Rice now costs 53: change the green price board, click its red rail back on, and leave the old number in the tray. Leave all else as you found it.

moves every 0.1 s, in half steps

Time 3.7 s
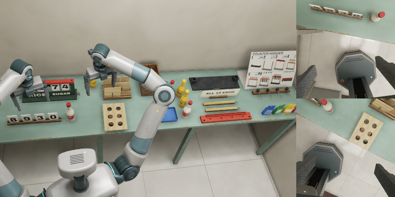C554 R477801474500600500589500545128e552762445 L396810452500600500589500545128e361758376

B552542442
B550540444
B546538448
B541535453
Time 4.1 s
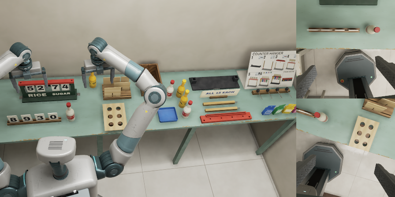C554 R473801483500600500596500529128e542762442 L390810475500600500596500529128e342758407

B536531458
B531526464
B525521471
L504498496 B518516479
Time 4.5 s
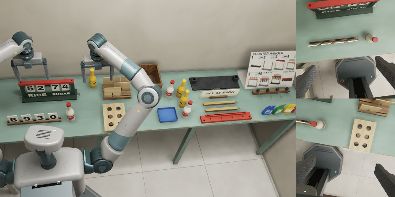C554 R472801489500600500598500518128e536762440 L389810491500600500598500518128e334758428

B511510487
B505504495
hold
hold
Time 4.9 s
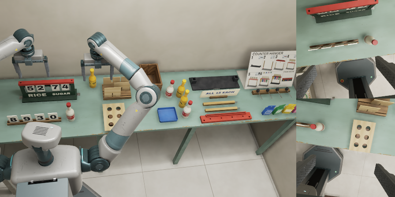C554 R472801490500600500599500516128e535762440 L389810494500600500599500516128e332758432

hold
hold
hold
hold
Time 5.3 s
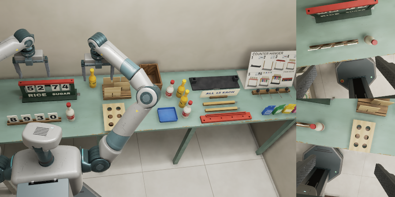C554 R473801491500600500599500516128e535762440 L389810494500600500599500516128e332758433

hold
hold
R488518496500504504460e508516518 L498506506500492500460
R474540498500508508460e518530530 L496516516500482500460
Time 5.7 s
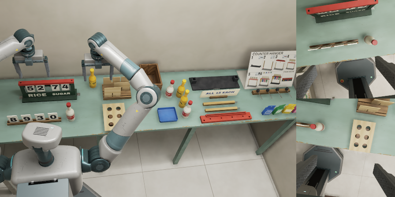C554 R472802490499600500599501515107e535762441 L389810494500600500598500517113e332758433

R458570500498514514460e526538532 L496530530500470500460
R448590500498516520460e532548538 L496538538500462500462
R440602496498520524460e538556542 L494542542500458500500
R436606496500520526481e536556538 L494542542502456500500
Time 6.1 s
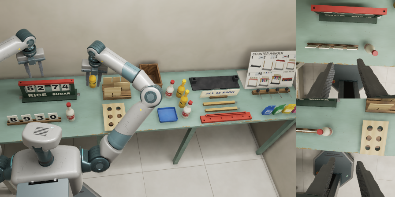C554 R464817491489599499599511506046e541770447 L388816501500600499593500538050e334760436

R436606496500520526500e530548530 L494542542502456500500
R436602496500520524500e522540524 L492542542502454500500
R446586496500518520500e516532520 L492542542502454500500
R458566498502514516500e512526516 L492542544502454500500
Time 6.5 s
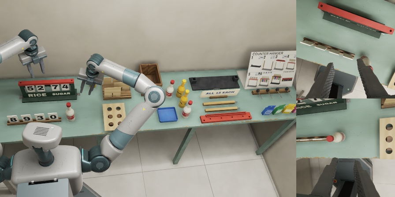C554 R453835490475597501597525494036e545778452 L387824509500600500578500563050e337762440

R476536498e508516510 L492542544500456500500e508530540
R488514498e504508506 L492542544500456500500e504536544
R494502498500500502500 L494544544500456500500
L492544544502454500500e508534540
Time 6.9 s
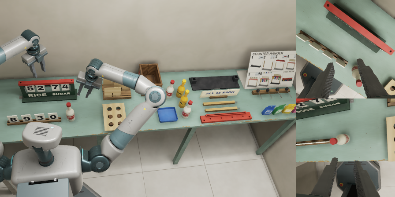C554 R450840491471596503595529490036e546779453 L386832517500600499557501582050e339767446

L494544542502454500500e506538540
L494542542502454500500
L492542542502456500500
L492542544502456500500e508544542
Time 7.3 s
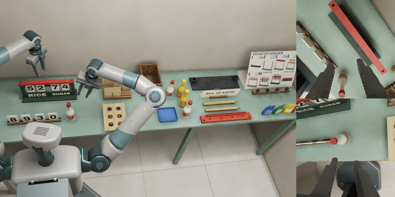C554 R450840491471596503595529491036e546780453 L385841526500600500532500595050e341772453

L492544544502456500500
L492544544500454500500
L492542544500456500500e514546538
L494540542502458500500e510548540
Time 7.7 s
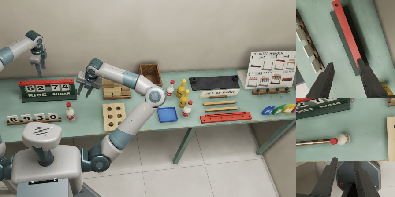C554 R450840491471596503595529491036e546780453 L384849534500600499504501600050e343780460

L496536534502464500500
L496526526502472500500
L496514514502482500500
hold
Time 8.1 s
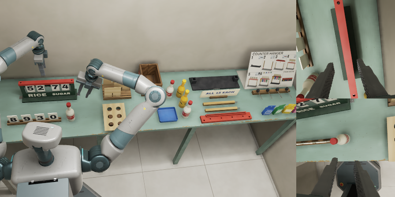C554 R450840491471596503595529491036e546779453 L384854540500600500485500599050e344785464

hold
hold
hold
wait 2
R498496496 L498498496
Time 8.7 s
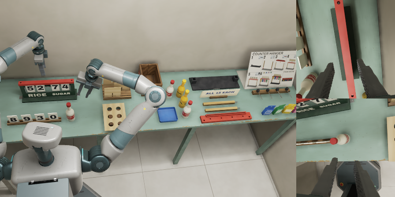C554 R450840491471596503595529491036e546779453 L383854540500600500484500599050e344785464

L496496494
hold
hold
hold
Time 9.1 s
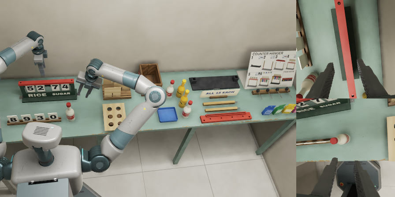C554 R450840490471596503595529491036e546779452 L383854540500600500484500599050e343785463

L500522498
L500548498
L500582498
L498604500e478556528
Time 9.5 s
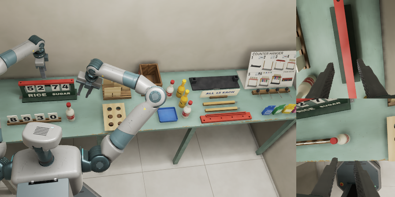C554 R450840490471596503595529491036e546779452 L383864540500600500484500599050e342787465

L500614500e478566532
L500606500e484562530
L500582500500500498500e492544522
L500558498
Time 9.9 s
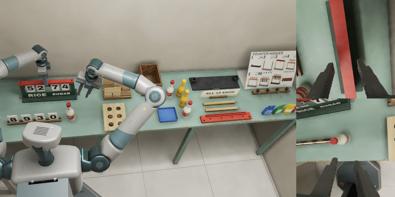C554 R450840490471596503595529491036e546780452 L384882540500600500484500599050e338797469

R498498496 L500530496
hold
L498502498
hold
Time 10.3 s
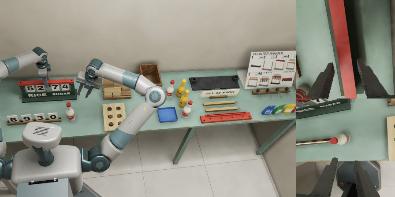C554 R450840490471596503595529491036e546779452 L384885540500600500484500599050e338798470

L498498498500502500460
L498498498500500500460
L500498498500500500460
L500498494500500500490
L500494494500500500490
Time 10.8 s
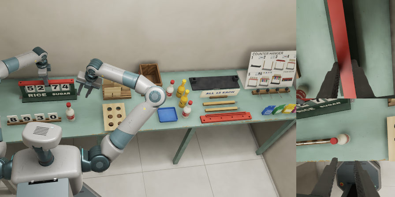C554 R450840490471596503595529491036e546779452 L384885541500600500484500599025e338799470

L500486494500500500490
L500478494
L500468494
L498460494
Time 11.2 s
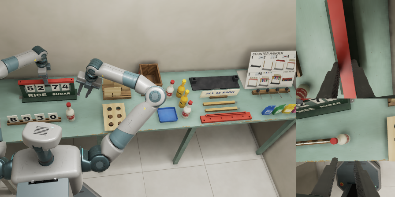C554 R450840490471596503595529491036e546779452 L384882540500600500484500599025e338797469

L498462496
L498468500
L498480500
hold
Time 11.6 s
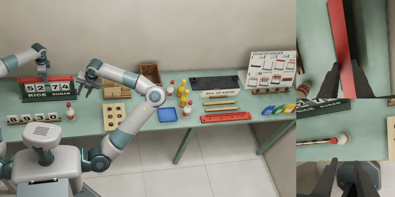C554 R450840490471596503595529491036e546779452 L384877540500600500484500599025e338796469

hold
hold
R490504514500508498500 L486496476
R482512534500518494500 L472496454
R468522558498530490500e438474534 L452496426
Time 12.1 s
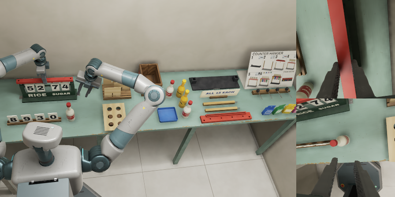C554 R449841493472596504595528486036e544778454 L382877537500600500484500599025e335794467

R460528572498538488500e418468539 L439496406e418462445
R455534582498542488500e406470545 L431502394e412462437
R455534586498544488500e400476549 L433510390e404484441
R457534588496544488500e396484553 L441536400e406516455
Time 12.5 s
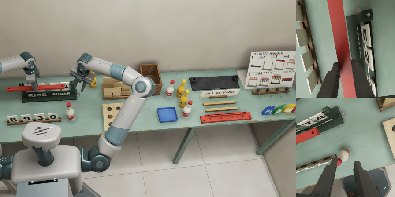C554 R441847507481598507591520463036e528773461 L371878520500600501484499599025e319787455

R455534590496544488500e398504563 L451564418
R455536590494544488500e402522569 L464596446e442560502
R455536588494546490500 L482614470e460578522
R457536586494546490500 L494624486
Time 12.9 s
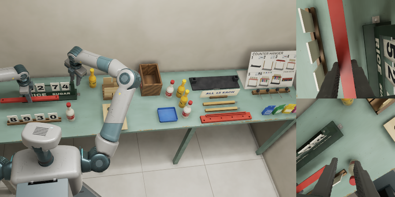C554 R433854524491599507578511438036e510774472 L364893509500600500484500599025e306795453

R457534584494544490500e398540561 L500624494
R455532582492544492500e402556565 L500612496e492584536
R458532580492542494500 L500598496e490584530
R464528568494536494500 L500576498
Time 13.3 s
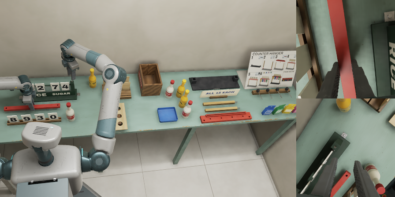C554 R425860539498600502558503419036e492782483 L363914508500600500484500599025e304810459

R472520552496528496500 L500552498
R484510528498518498500 L502526498
L504508496500500500523
hold
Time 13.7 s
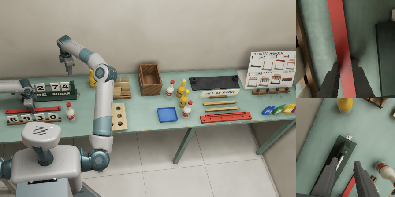C554 R421863546500600500547500412036e482787487 L363922508500600500484500599027e304815460

hold
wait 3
L500498498
hold
hold
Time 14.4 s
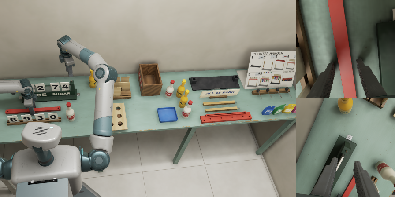C554 R421863546500600500547500412036e482787487 L363922508500600500484500599048e304815461

hold
hold
R504498498 L504498500
hold
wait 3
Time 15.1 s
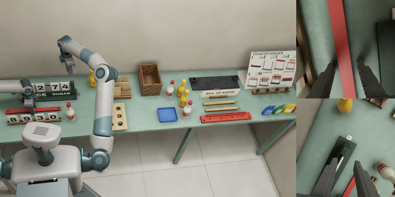C554 R421863546500600500547500412036e483787487 L364922508500600500484500599048e304815461

R486502494500502500500 L500478498
R468510492500506500500 L502456498500500500488
R444518488500510500500 L502424498
R428524486500514500500 L502404496
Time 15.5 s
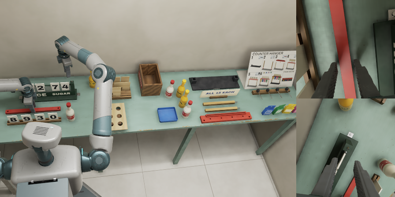C554 R416865546500600500544500410036e479788487 L364915508500600500484500599036e304812459

R414528483500516500500 L504392492e500444476
R408530483500518500500 L512392484e506440476
R406532481500518500500 L526412466
R406532481502518500500 L544438446
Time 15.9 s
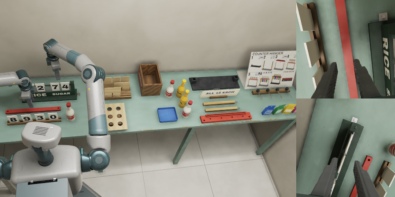C554 R400870543501600499534499406036e465792488 L366897506501600500484500599036e304801454

R408530483502518500500e410534495 L558468428
R408530483502516502500e414544499 L564490420
R412528483500516502500e420554502 L558502428
R418530483500516502500 L546504444
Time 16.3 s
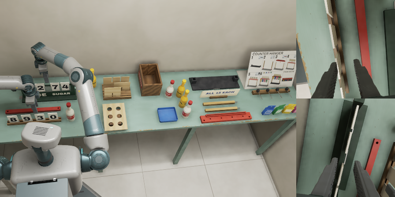C554 R383876540501600500524499403036e450799488 L376893493500600500484500599036e307795453

R430524488500514500500 L528502468500500500500
R446518490502510500500
R468508492502506502500e470532502
Re492518504
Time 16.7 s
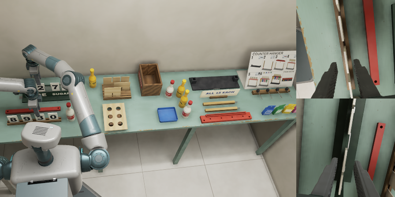C554 R372880538501600500517500401036e440805486 L379894489500600500484500599036e309794454

hold
R504498498500500500500
hold
hold
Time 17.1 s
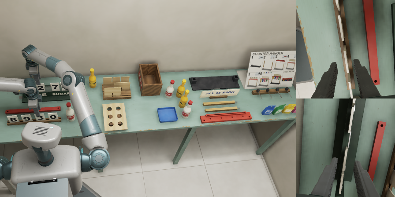C554 R372880538500600500516500401036e440806487 L379894489500600500484500599036e309794454

R502522498 L502522498
R504546498 L502544498
R504562500 L502560498
R502560502 L502560500
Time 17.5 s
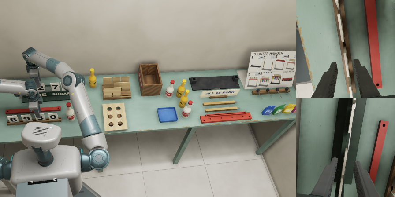C554 R372887538500600500516500401036e440809488 L379900489500600500484500599036e309798456

R502540500 L502540498e508520516
L502518498
hold
hold
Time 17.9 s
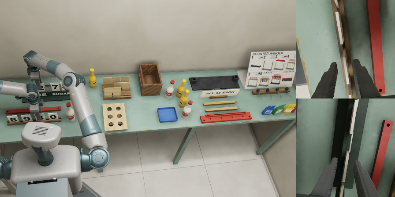C554 R372892539501600500516500401036e440812489 L379906489500600500484500599036e310800458

hold
R502498498500500500464 L502500498500500500464
hold
hold
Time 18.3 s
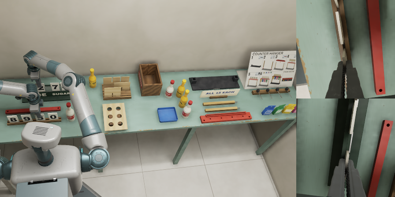C554 R372892539501600500516500401004e440812489 L379906489500600500484500599004e310800458

hold
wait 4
R504498496
hold
hold
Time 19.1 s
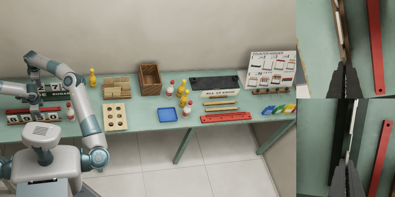C554 R372892539500600500516500401004e440811489 L379906489500600500484500599004e310800458

hold
R504474496
R504450496
R504414496
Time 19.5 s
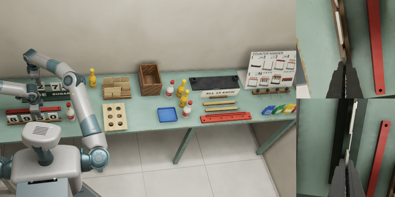C554 R372887539500600500516500401004e440810488 L379906489500600500484500599004e310800458

R504392496
R506378496500498500500
R512378496500496500500
R532398496500486500500e510458482
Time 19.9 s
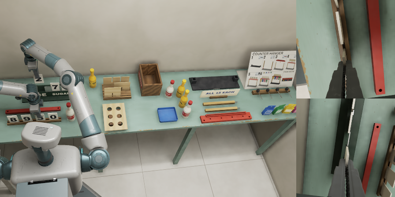C554 R373866538500600500518500402004e439802485 L379906489500600501484499599004e310800458

R554424494500476500500 L502494498
R578452494500466500500 L502482498
R590472493500460500500 L504464498
R596482493500458500500 L504448498
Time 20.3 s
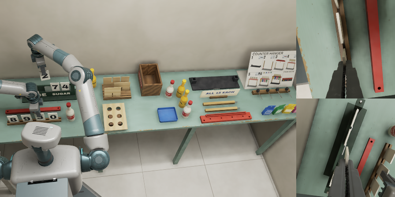C554 R386858538500600501538500408004e451793485 L379902489500600500484500599004e310798457

R596486493498456500500 L502436498
R596486493498456500500 L500422500
R596488493498456500500 L500416500
R596486493500456500500e592490503 L502410504e502460474
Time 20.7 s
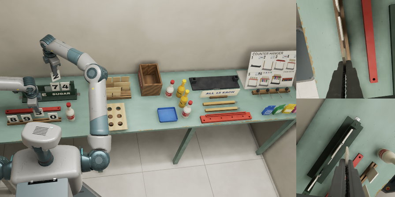C554 R403856537500600500562500422004e471789487 L379889489500600500484500599004e308793453

R596486493500456500500e588492501 L502412508500500502500
R596486493500456500500e586496499 L500414518500500504500
R596486493498458500500e584502499 L498420528
R596488495498458498500e582506497 L496428542498500504500
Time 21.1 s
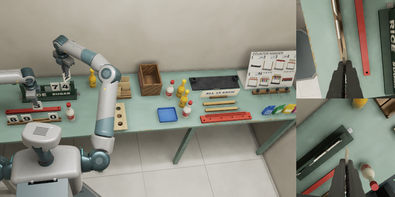C554 R420854536500600500581500442004e488787486 L379874493499600500484500599004e310786449

R596488495500456498500e582506495 L494434552498500506500
R596488493500456498500e582508491 L492448564500500508500
R596486491500456500500e580510488 L492460574500500508500
R594486493500456500500e578514488 L492474580500500510500
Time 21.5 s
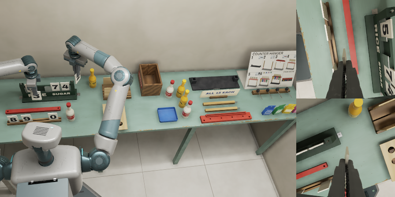C554 R438852535500600500594500466004e504787484 L377865505495600498484501599004e316784451

R594486493500456500500e574516488 L491484584500500510500
R594488493498456498500e572516484 L489490586500500510500
R594488493498456498500 L489492586500500510500
R592486493500458498500 L489492586500500510500
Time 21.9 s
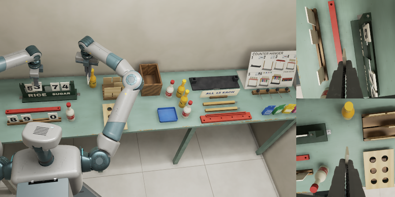C554 R455850535500600500600500494004e518790481 L376863521489599497484501599004e325787459

R588486493500460500500 L489494584502500508500
R576488492500464500500 L490506572502500508500
R558492494500472500500 L492518560502500506500
R532494496500484498500 L492528544502500506500
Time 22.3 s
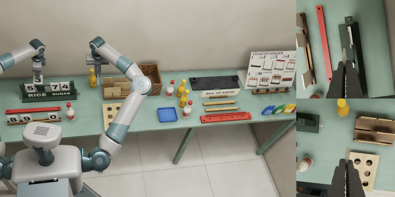C554 R468848534499600500599501515004e530793477 L374864534484599497484501599004e335792466

L492534534
R500496496 L494538518
L496538508
L498526500
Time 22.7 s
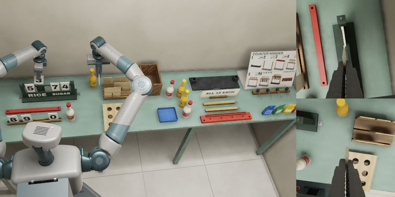C554 R469848534500600500599500516004e531793477 L374872538483599497484500599004e337797469

L500512498
L500502498500500500500
hold
hold
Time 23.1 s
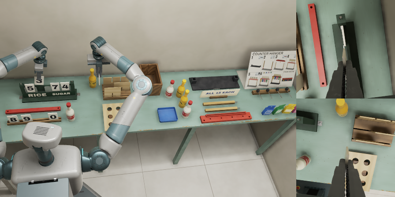C554 R469848534500600500599500516004e531793477 L374873538483599497484500599004e337798469

L498498496
hold
R496498498
R494498498
R494498498
hold
